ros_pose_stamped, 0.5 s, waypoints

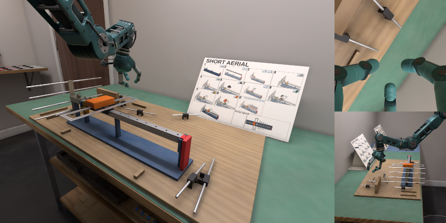R 602 257 133, 51 23 -83, 84 9 54, 38, tips 0 -28 153, 24 14 152, -24 14 152. Base. Camera 20 -361 315, 77 51 -38, 56 -82 5
pose: {position: {x: 0.6024, y: 0.2571, z: 0.1333}, orientation: {x: 0.622, y: 0.727, z: 0.262, w: 0.125}}
gripper: {position: 0.0382}
thumb: {thumb_x: 0.0000, thumb_y: -0.0276, thumb_z: 0.1529}
index: {index_x: 0.0235, index_y: 0.0136, index_z: 0.1523}
middle: {middle_x: -0.0238, middle_y: 0.0137, middle_z: 0.1525}
base: {forward: 0.0000, left: 0.0000, turn_left: 0.000}

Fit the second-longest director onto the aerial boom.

pose: {position: {x: 0.5669, y: 0.2523, z: 0.1246}, orientation: {x: 0.843, y: 0.517, z: 0.150, w: 0.016}}
gripper: {position: 0.0387}
thumb: {thumb_x: 0.0000, thumb_y: -0.0275, thumb_z: 0.1528}
index: {index_x: 0.0237, index_y: 0.0139, index_z: 0.1524}
middle: {middle_x: -0.0241, middle_y: 0.0137, middle_z: 0.1526}
